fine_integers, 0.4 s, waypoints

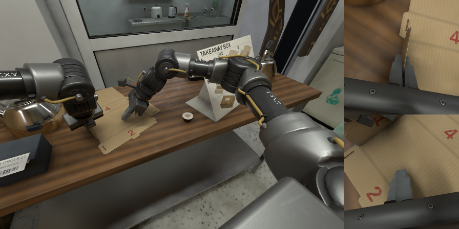R 620 -87 37, 21 61 -76, 97 -23 8, 0. L 652 55 33, 53 15 -84, 27 -96 0, 1. Base. Head -29 40. Camera 124 -41 439, 67 -37 -65, -48 -88 0
62013,-8736,3749,-20560,-16736,-8236,0,65218,5498,3265,-29123,-4072,-8714,132,0,0,0,-5011,7035

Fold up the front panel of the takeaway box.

52282,-5686,4749,-18331,-20068,-9081,5033,61668,6303,3265,-29458,-2775,-8697,36,92,1,-1,-5012,7034
